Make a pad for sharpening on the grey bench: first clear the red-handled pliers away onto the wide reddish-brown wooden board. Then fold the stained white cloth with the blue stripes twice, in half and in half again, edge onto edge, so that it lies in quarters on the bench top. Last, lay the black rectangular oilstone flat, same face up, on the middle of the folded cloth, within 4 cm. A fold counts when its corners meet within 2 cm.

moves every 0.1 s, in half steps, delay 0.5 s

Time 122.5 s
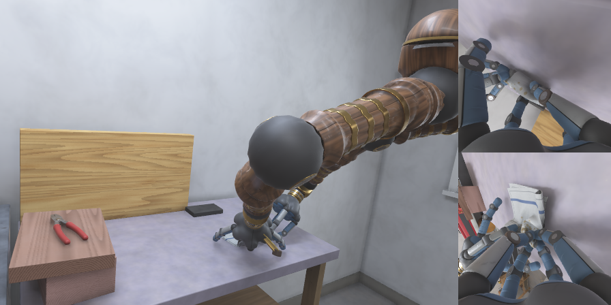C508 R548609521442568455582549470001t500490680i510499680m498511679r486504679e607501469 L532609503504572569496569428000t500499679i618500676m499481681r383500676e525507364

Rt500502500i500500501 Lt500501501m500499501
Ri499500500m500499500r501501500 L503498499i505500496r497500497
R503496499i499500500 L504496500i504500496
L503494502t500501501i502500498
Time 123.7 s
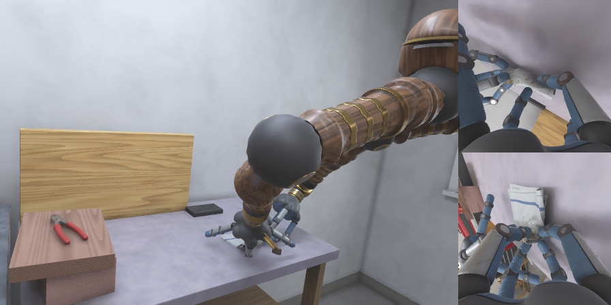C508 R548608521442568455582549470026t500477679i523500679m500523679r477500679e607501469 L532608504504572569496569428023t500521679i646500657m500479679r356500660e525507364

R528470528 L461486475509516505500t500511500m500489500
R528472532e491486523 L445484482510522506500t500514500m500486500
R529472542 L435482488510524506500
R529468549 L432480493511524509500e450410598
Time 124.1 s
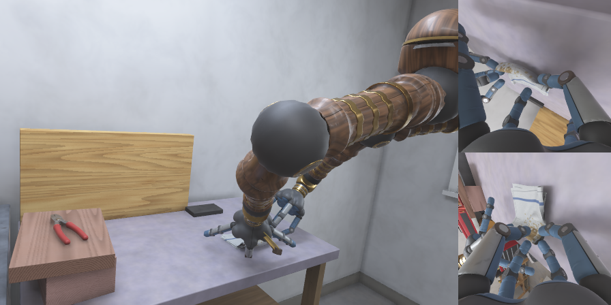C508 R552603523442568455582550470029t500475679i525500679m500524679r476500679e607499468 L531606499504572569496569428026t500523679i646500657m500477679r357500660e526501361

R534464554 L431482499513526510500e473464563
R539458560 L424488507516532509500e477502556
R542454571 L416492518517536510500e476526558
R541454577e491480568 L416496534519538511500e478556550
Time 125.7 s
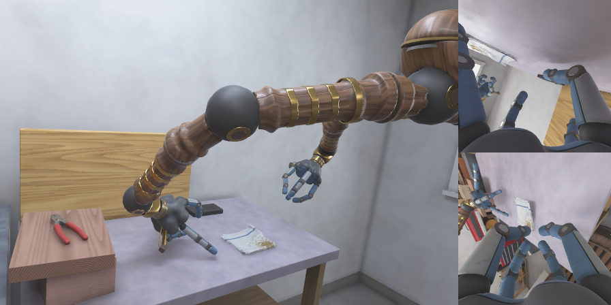C508 R575579558443568455582549471030t500475679i525500679m500525679r475500679e602483499 L479600508547550573444580481056t500538679i646500657m500463679r357500660e506496403

L503496499
hold
hold
R503500499 L511492509487488499500m500499500e499482490
L521484516472476500500t500506500m500494500e495444481
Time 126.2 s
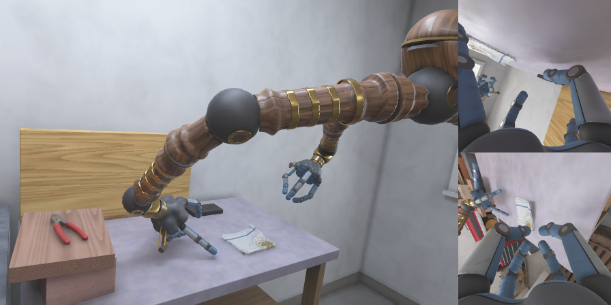C508 R575579558443568455582549471030t500475679i525500679m500525679r475500679e602483499 L479600508547550573444581481056t500538679i646500657m500463679r357500660e506498403

L526478522462468501500t500512500m500488500e490414494
Re500502500 L531476527454464499500t500516500m500484500e486396520
L532478528453462498500t500517500m500481500e486386552
R502498501 L530482529454462499500t500515500m500484500e486384591
L524490526459466499500e493394612
L520494521468474500500e500422608
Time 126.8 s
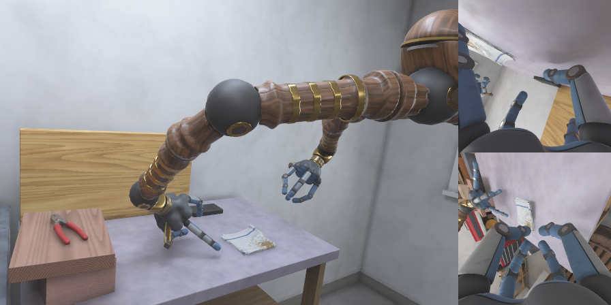C508 R575579558443568454582549471030t500475679i525500679m500525679r475500679e602483499 L480599510540557572446578468058t500539679i646500657m500461679r357500660e506491400

L516496516475480499500e505444595
L514498512478482499500e508460583
L514500512479482500500e508472574
L515500513478482499500e507486564
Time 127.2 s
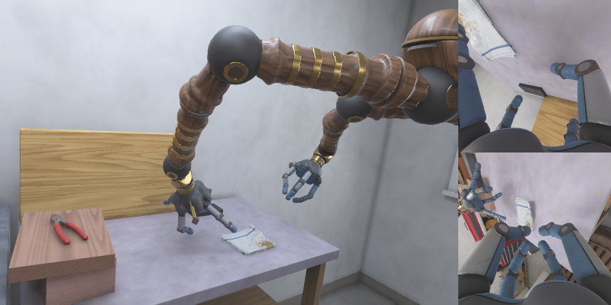C508 R575579558443568455582549471030t500475679i525500679m500525679r475500679e602483499 L485596515524577559459563434092t500557679i646500657m500444679r357500660e504465409

L517502514475482499500e505498559
L516504516475480499500e506502557
R503498499 L516504516475478499500e507504560
L516506516475480499500e507510560
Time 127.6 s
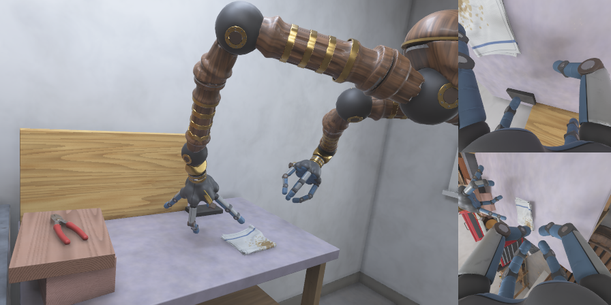C508 R575579558443568454582549471030t500475679i525500679m500525679r475500679e602483499 L489596519514589544475546415106t500563679i646500657m500437679r357500660e505450429

L514504515477480500500e507514555
L514504512478482501500e507516548
L511502509486490501500
L507500504496496500500
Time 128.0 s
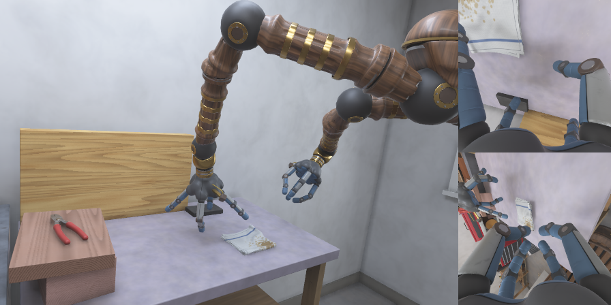C508 R575579558443568455582549471030t500475679i525500679m500525679r475500679e602483499 L491597521509595530488531406107t500564679i646500657m500437679r357500660e507446442

hold
L504496498500500500500
hold
hold
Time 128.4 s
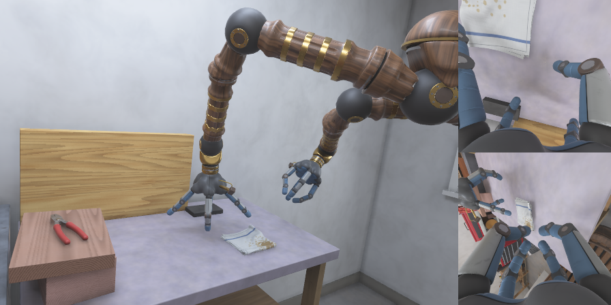C508 R575579558443568455582549471030t500475679i525500679m500525679r475500679e602483498 L494599524506599511505511401107t500564679i646500657m500437679r357500660e510447453

L521502500503518502500
L539506500508538502500
L552510498513554501500e480536451
L559512497515562502500e471560430
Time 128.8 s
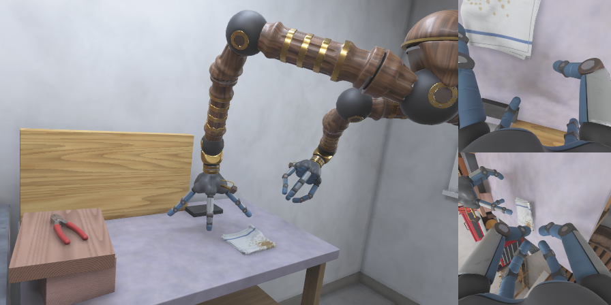C508 R575579558443568455582549471030t500475679i525500679m500525679r475500679e602483498 L495599525506599509507509401107t500564679i646500657m500437679r357500660e510447455

L558512496515560502500e474564432
L549512498513552501500e479568440
L536514502509534501500e486556460
L526516503504516500500e493540484
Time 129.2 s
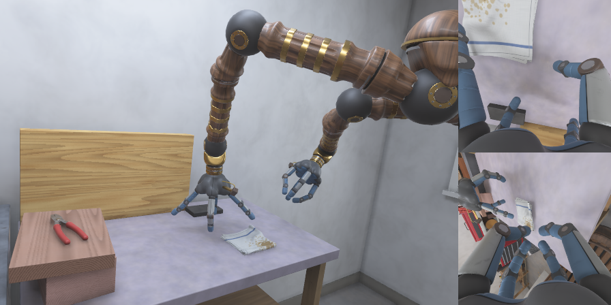C508 R575579558443568455582549471030t500475679i525500679m500525679r475500679e602483498 L498600525506599510496510401107t500564679i646500657m500437679r357500660e510447454

L517518503e496532495
L514518504e496536495
L510510506e497532498
L509502508e498522496
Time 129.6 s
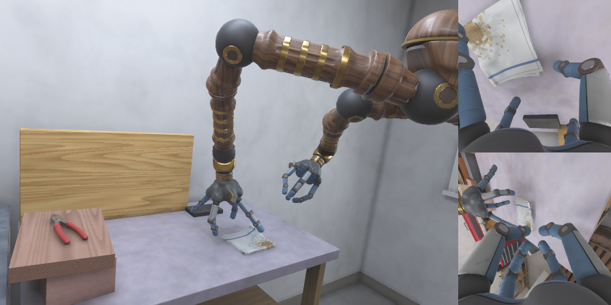C508 R575579558443568455582549471030t500475679i525500679m500525679r475500679e602483498 L511603524512598517449521416107t500564679i646500657m500437679r357500660e504458440

L511498509e499516502
L511498509e500512504
L510498510
L508498509
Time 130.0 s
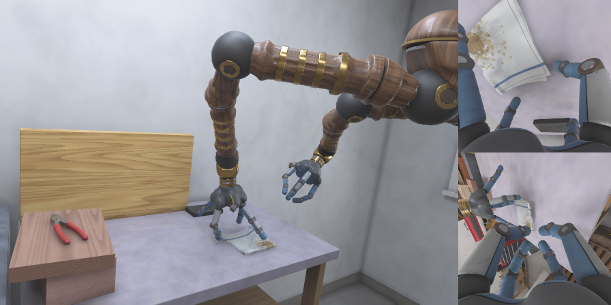C508 R575579558443568455582549471030t500475679i525500679m500525679r475500679e602483499 L514608525513597518443523421107t500564679i646500657m500437679r357500660e503465438

L508498507
hold
hold
hold
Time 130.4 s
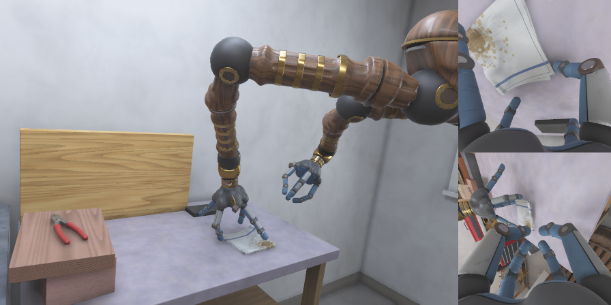C508 R575579558443568455582549471030t500475679i525500679m500525679r475500679e602483498 L516608527513597518444523421107t500564679i646500657m500437679r357500660e503467438

L498496496
L494492494
L491478492
L486466492499502502500
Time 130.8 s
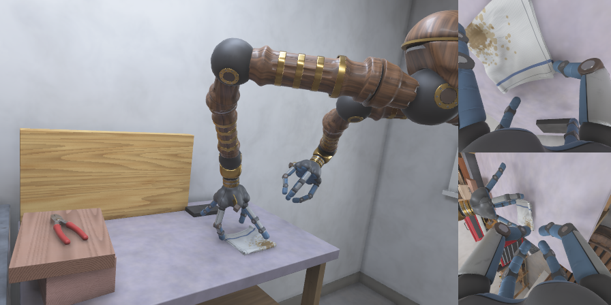C508 R575579558443568455582549471030t500475679i525500679m500525679r475500679e602483498 L517608529513597518444523421107t500564679i646500657m500437679r357500660e503468440

L475464495490514510500
L468470500477526519500
L472476505477526519500e508488553
L479484504482520515500e503514532
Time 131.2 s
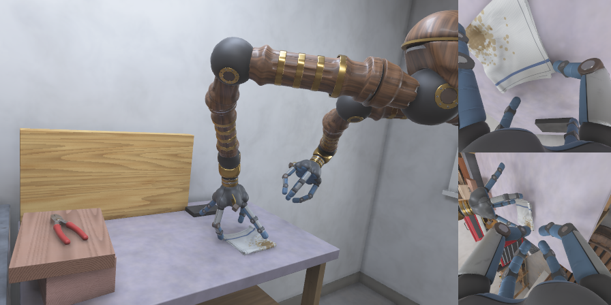C508 R575579558443568455582549471030t500475679i525500679m500525679r475500679e602483498 L516607528513597518444523421107t500564679i646500657m500437679r357500660e503467439

L487492499488512509500e501516519
L497494498495506504500
hold
L503498499
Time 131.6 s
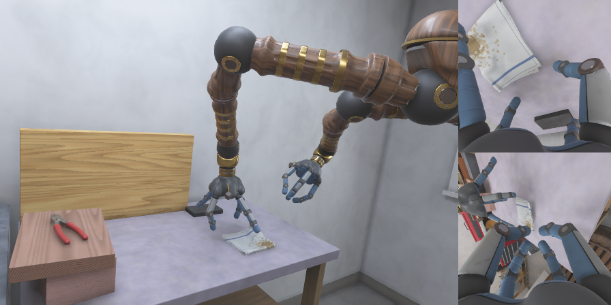C508 R575579558443568455582549471030t500475679i525500679m500525679r475500679e602483498 L509600527506600507432509427107t500564679i646500657m500437679r357500660e505460443

hold
hold
L502498524499504502500t500502500m500497500
L501498551500508500500t500508500m500492500
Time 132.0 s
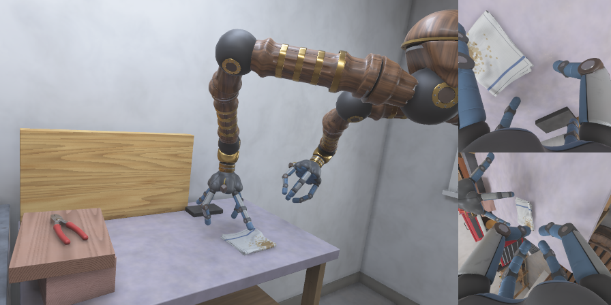C508 R575579558443568455582549471030t500475679i525500679m500525679r475500679e602483498 L506599527500600500426501432107t500564679i646500657m500437679r357500660e505461446

L500500567500510500500t500513500m500486500
L497500570499512502500t500517500m500483500
L496498571502512501500t500517500m500481500
L491500568502512501500t500518500m500481500
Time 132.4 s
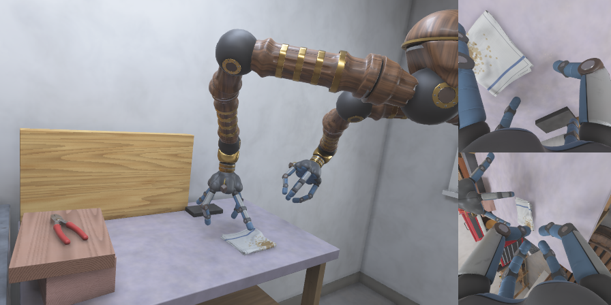C508 R575579558443568455582549471030t500475679i525500679m500525679r475500679e602483498 L506599527500600500426500432107t500564679i646500657m500437679r357500660e505461446

L485502565502508501500t500514499m500485499
L480502562502506501500
L475502559
L473504554t500501500
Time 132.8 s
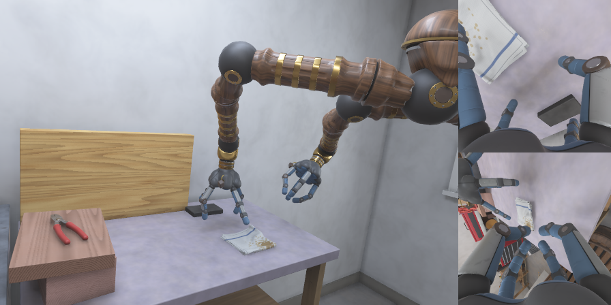C508 R575579558443568455582549471030t500475679i525500679m500525679r475500679e602483498 L505599543500600500421500439137t500579679i646500657m500422679r357500660e507466457

L472504553
L467504553
L466504552
L467504550501500503500
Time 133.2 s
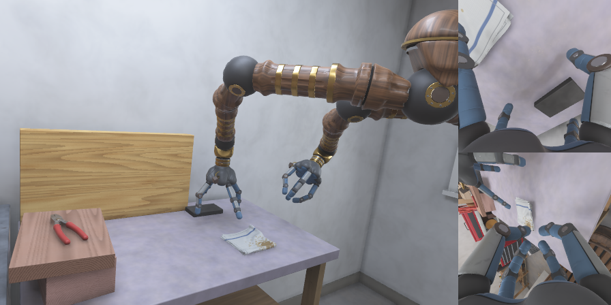C508 R575579558443568455582549471030t500475679i525500679m500525679r475500679e602483498 L501600557501600500417501444170t500595679i646500657m500405679r357500660e510473467

L472502541
L478502534
L488500521
L498498508
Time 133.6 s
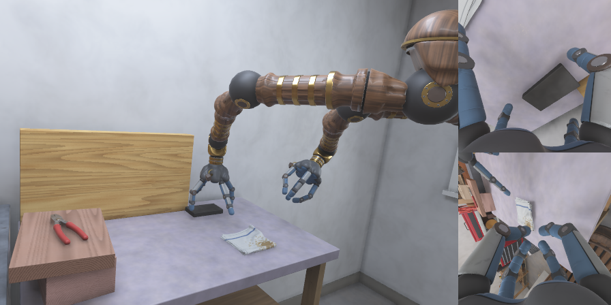C508 R575579558443568455582549471030t500475679i525500679m500525679r475500679e602483498 L494602570501600500417501444171t500596679i646500657m500405678r357500660e515481478

hold
hold
hold
hold
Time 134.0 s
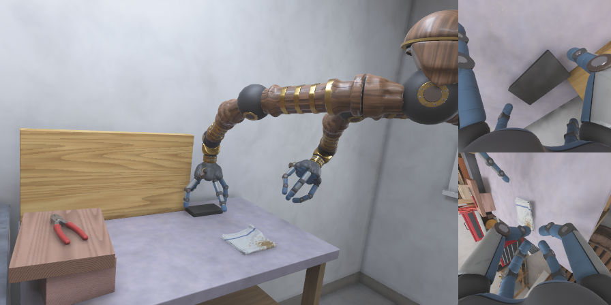C508 R575579558443568455582549471030t500475679i525500679m500525679r475500679e602483498 L487603579501600500417501444171t500596679i646500657m500405678r357500660e523489488

L501516503501498498500t500497500m500503500r497500498
L499532506t500494501i498500501m500508502r498500498
L501536503t500497500i499500500m500503500r498500498
L502528501t500496500i499500501m500508501r501500500
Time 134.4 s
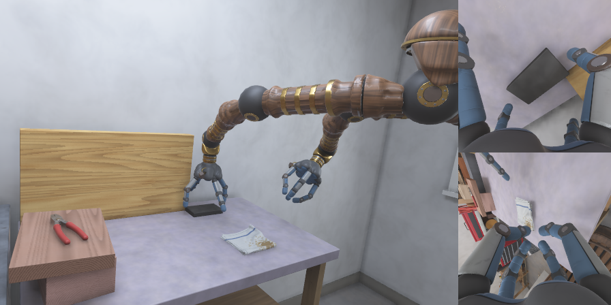C508 R575579558443568455582549471030t500475679i525500679m500525679r475500679e602483498 L487603579500600500417500444171t500596679i646500657m500405678r357500660e524490490

L504516498502500501500t500501500i502500499m500498500r499500499
L505504499t500501500
hold
L505498499
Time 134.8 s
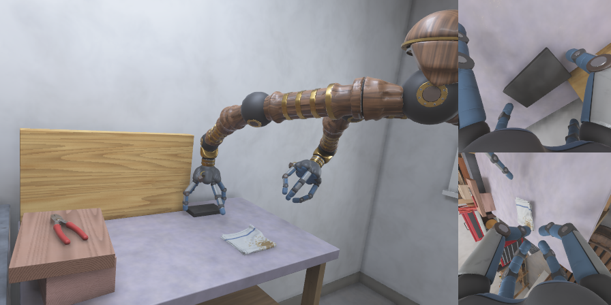C508 R575579558443568455582549471030t500475679i525500679m500525679r475500679e602483498 L486608581502600501418502443163t500592679i645500658m500409679r355500658e526494492

hold
hold
hold
L505496496
